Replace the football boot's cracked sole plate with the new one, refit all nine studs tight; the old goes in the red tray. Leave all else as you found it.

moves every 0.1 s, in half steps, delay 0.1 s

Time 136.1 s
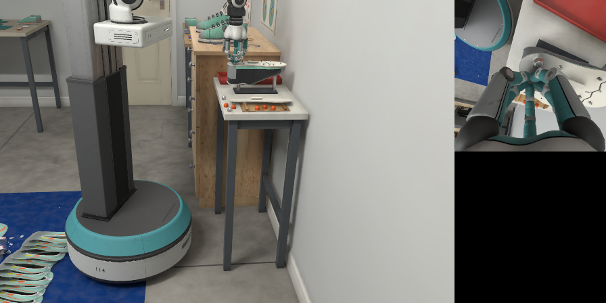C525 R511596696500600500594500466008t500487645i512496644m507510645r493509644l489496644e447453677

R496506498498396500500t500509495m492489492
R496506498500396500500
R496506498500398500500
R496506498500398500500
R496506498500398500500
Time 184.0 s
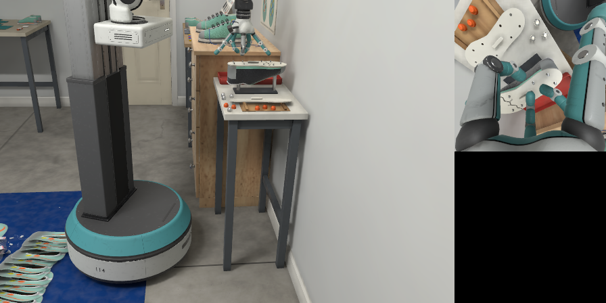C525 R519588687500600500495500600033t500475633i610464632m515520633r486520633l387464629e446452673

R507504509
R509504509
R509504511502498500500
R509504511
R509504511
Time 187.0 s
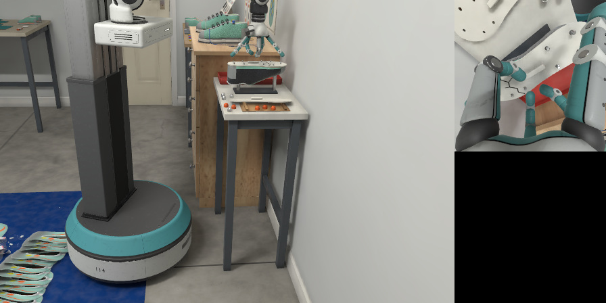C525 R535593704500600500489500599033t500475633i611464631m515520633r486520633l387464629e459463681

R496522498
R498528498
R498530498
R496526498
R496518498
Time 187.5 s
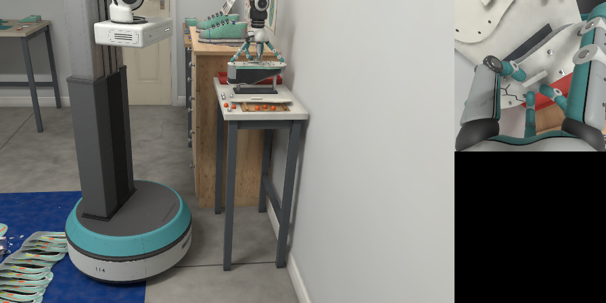C525 R535600704500600500489500599033t500475633i611464631m515520633r486520633l387464629e462465682

hold
hold
Rt500502500i502499498m499499500r501498500
Rt500505500m497496500r503495500
R498502498t500508500m495493500r505493500
Rt500510500m494491500r506491500
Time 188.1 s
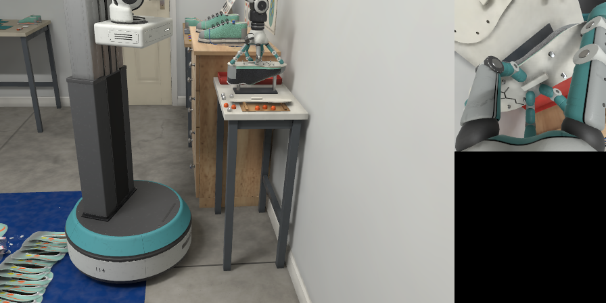C525 R535601704500600500489500599030t500478633i611464631m514519633r487518633l387464629e463466682

R496502498t500503500m498498500r500499500
Rt500507495i500500499m495494495r504494495l503501503
Rt500513489i498501502m492490490r508489490l506502505
Rt500517486i495502504m490486487r511485487
Ri494502505r509486488l506502505
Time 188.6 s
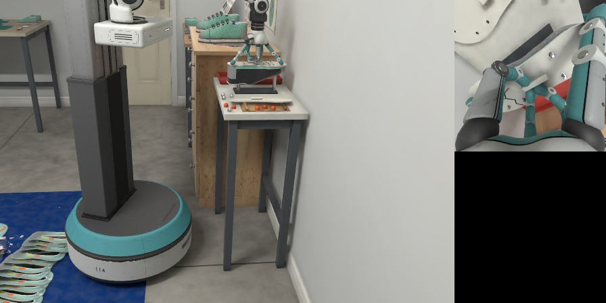C525 R535601704500600500489500599011t500487631i609464633m507512631r492512631l389464631e463467682

Rt500516486i493502506l506502505
Ri494502505m493486488r508485487l506502505
Ri493502506l506502505
Rt500516486i493503506r507485487
R498500498
R498494498t500515487m494487489r507486488l506502505
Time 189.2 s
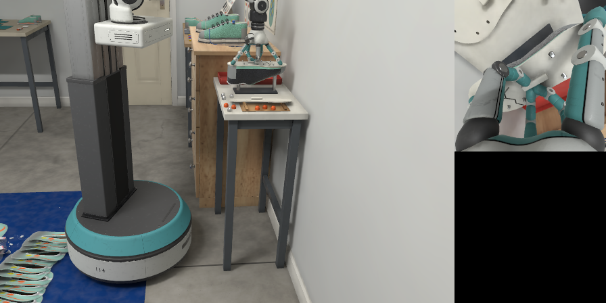C525 R535601704500600500489500599010t500487631i607465635m506511631r494511632l392465634e463467682

R498488498
R496482498i495502504m495487490r506486489l506502505
R496476498l508502506
R496472498t500515487
R498474498m496488490r505487489
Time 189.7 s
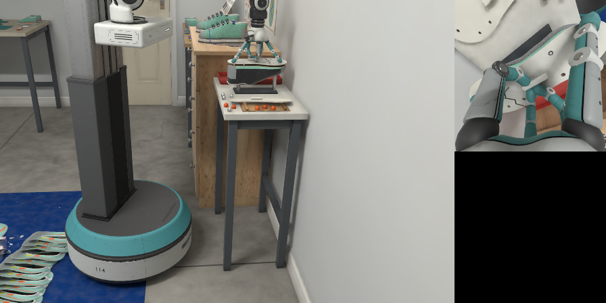C525 R535597704500600500489500599010t500487632i604467637m506511631r494511632l394466636e460464681

R498484498
hold
Rt500514487m497488491r504487489
Rt500514488r504487490
R496498502
R495498512498500500500r503487490
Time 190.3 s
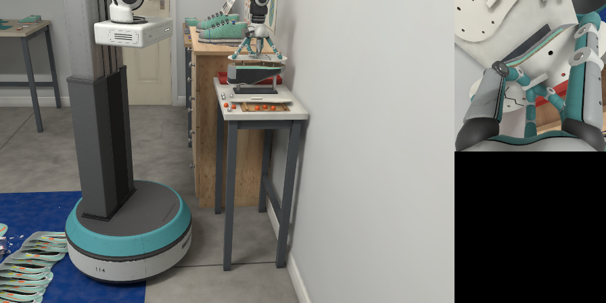C525 R535594704500600500489500599010t500487632i604467637m506511631r494511632l395466636e459463681

R494500528
R492500556496500500500
R490498582m498488492
R489498601498500498500
R486500611498502498500
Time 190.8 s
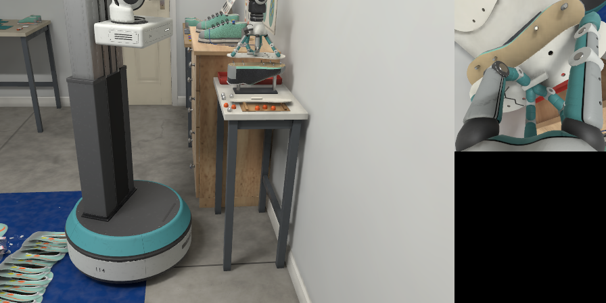C525 R534593719500600498489502599010t500487632i604467637m506511631r494511632l395466636e459465690

R486502611498502500500
R487510605498500500500
R490534582t500514487m499488492r502487490
R492560554
R494580524
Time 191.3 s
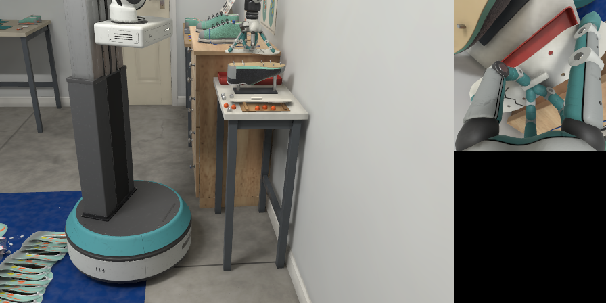C525 R531597745500600495490505599010t500486632i604467637m506511631r494511632l395466636e460472701

R496584506
R496566498
R498540498m500488493r501486490
R498518498
R496504496
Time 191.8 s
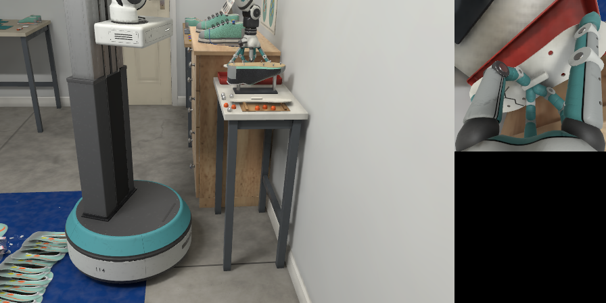C525 R531615748500600495490505599010t500486632i604467637m506511631r494511632l395466636e465483707

hold
hold
hold
hold
R498512498t500515486m501488493r500486490
R498528498
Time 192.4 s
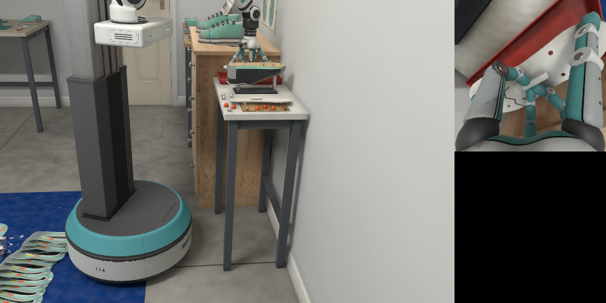C525 R531616748500600496490504599010t500486632i604467637m506511631r494511632l395466636e466483707

R496544498
R498554500
R496552500m502488494r500486491
R496542498
R496528498
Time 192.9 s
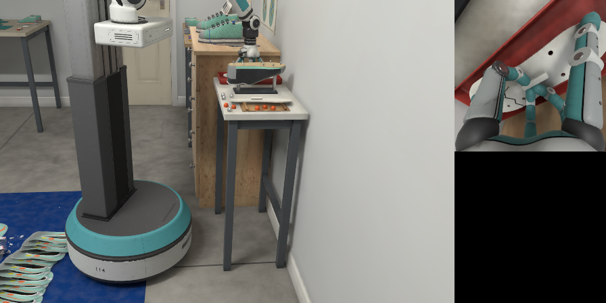C525 R531627748500600495490505599010t500486632i604467637m507511632r493511632l395466636e469491709

R498518498t500512490i499500501m498493496r503492494l502501502
R498508498t500504497m501497499r500496498l501501501
Rt500499500i500500501m501500500r499500500l501500500
Rm501500500r499500500l500499500
Rt500499499i499500500m501501499r499501499
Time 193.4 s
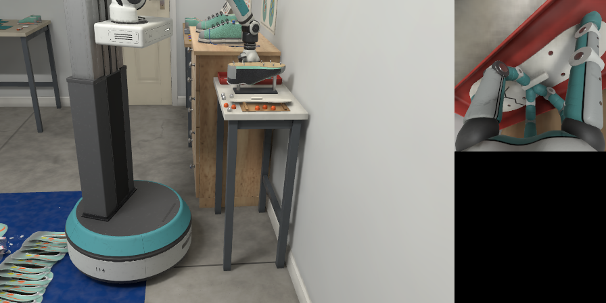C525 R531632748500600496490504599011t500486633i604466637m507511632r493511633l395466636e470494710

Rt500499499i503499498
Rt500497500i499500501m502503500r498503500
Rt500493500i502499499m504505501r496506501l498500499
Ri503499497m505506501r495506501l495499495
Ri506498495l496499496
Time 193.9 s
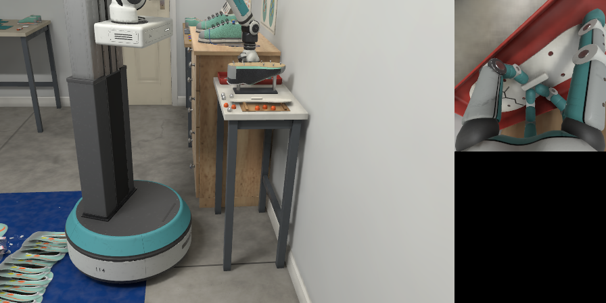C525 R531632748501600496490504599022t500480632i606466635m510515632r490515632l394465636e470494710

Rt500498500l493498494
Ri504499497r498502500
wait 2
Ri501499499
Ri502499498
hold
Ri501500499
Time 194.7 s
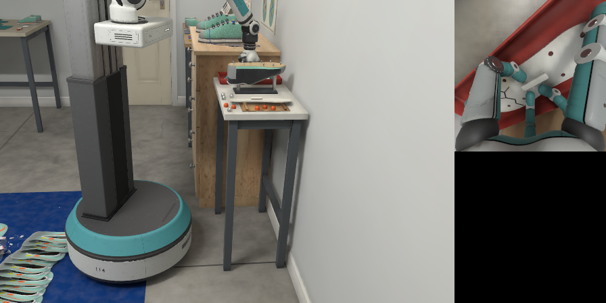C525 R531632748500600496490504599030t500477632i612463630m513518632r486519632l387463629e470494710

R498496498
R498490498
R496480498
R496468498
R498440494
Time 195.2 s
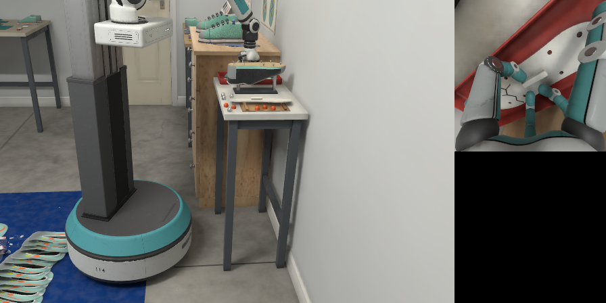C525 R531629748501600496490504599030t500477632i613464629m513518632r486519632l387463629e470492709

R497416486
R500400466
R502398444
R503402430
R503412422
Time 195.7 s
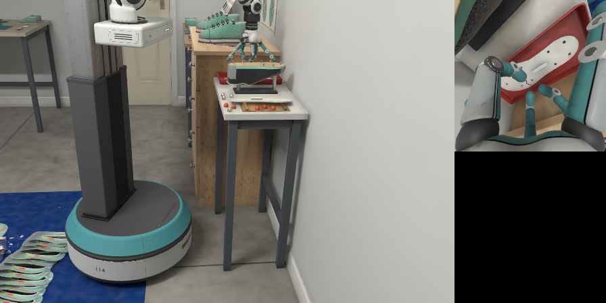C525 R532605739501600496490504599030t500477632i613464629m513518632r486519632l387463629e463476702

R506434408
R506458392
R506480382
R508494380498500500500
R508502380494500500500
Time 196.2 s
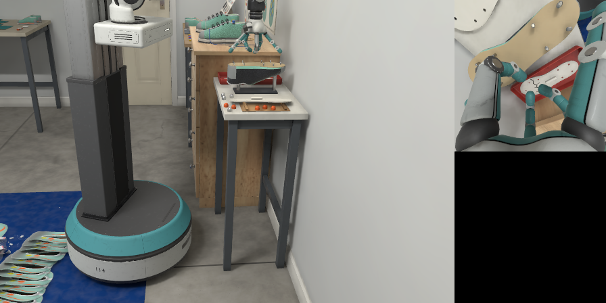C525 R534591711501600496490504599030t500477632i613464629m513518632r486519632l387463629e458463686

R506502380492500499500
R506508382492500499500
R506518386492500499500
R505548402492500499500
R503576422492500499500
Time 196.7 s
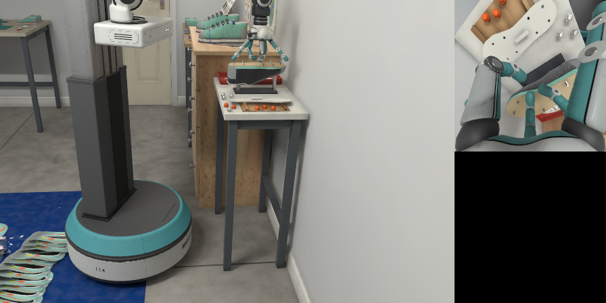C525 R537595680501600490490510599030t500477632i613464629m513518632r486519632l387463629e459462674

R502592442490500499500
R501588458490500497500
R498566474492500497500
R497540486494500498500
R498518494496500498500
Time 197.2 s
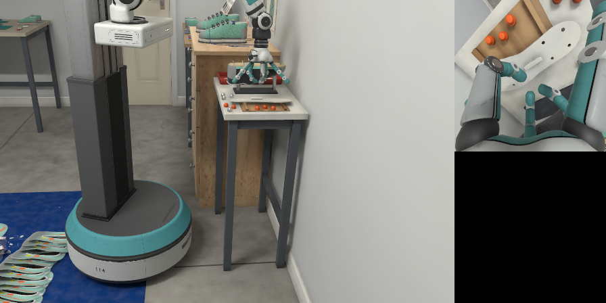C525 R538616667501599483490517598030t500477632i613464629m513518632r486519632l387463629e471474671

hold
hold
hold
R496512496
R496526494
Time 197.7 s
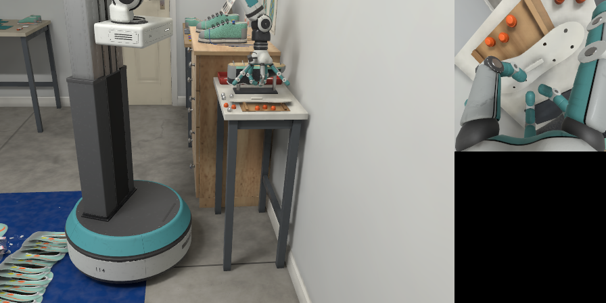C525 R538617667502598482490518598030t500477632i613464629m513518632r486519632l387463629e472474671

R499544490
R499552490
R499550490
R499538492
R496526494
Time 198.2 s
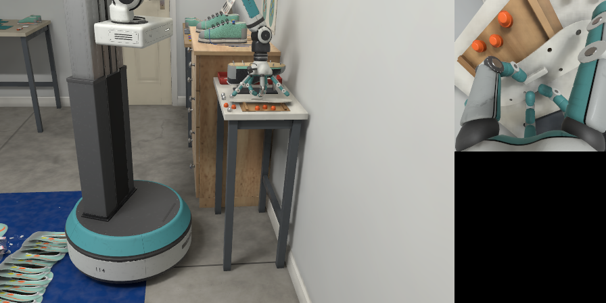C525 R539628665502598482490518598030t500477632i613464629m513518632r486519632l387463629e477482670

R498516496
R498508498
hold
Rt500501500m499499500r501499500
Rt500505500m497496500r503496500
Rt500508500m495493500r505493500
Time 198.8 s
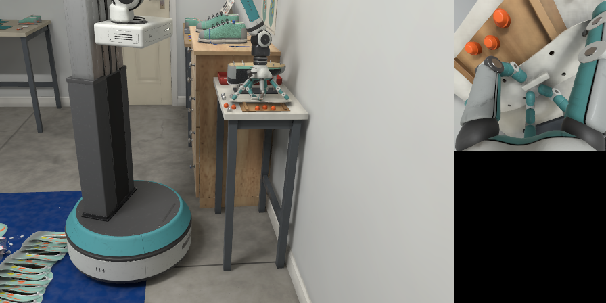C525 R538631664502598482490518598029t500477632i613464629m513518632r487519632l387463629e479484670

Rt500510500m494491500r506492500
Rt500504500m498496500r503496500
Rt500499500m498496500r503496500
Rt500503498i499500501m498497498r501498498
Rt500511492i496501504m495492493r505493493l503501503
